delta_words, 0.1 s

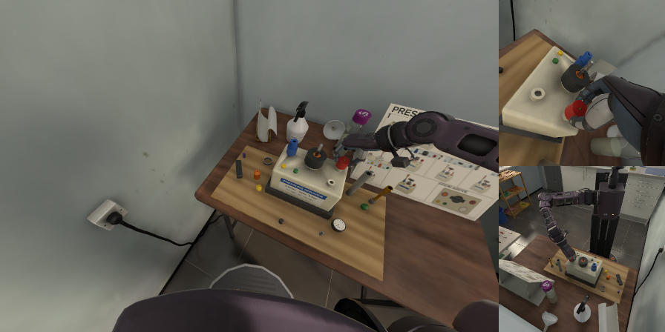R 288 412 325, -1 100 0, -75 0 67, 25, tips 12 19 104, 20 57 105, 5 56 105, -8 35 47, -18 35 43. Base. Camera 611, 0 80 60, 100 0 0

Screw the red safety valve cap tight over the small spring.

R down 3 near 1 close 15t501518495i499492497m500491497r500500500l500500500
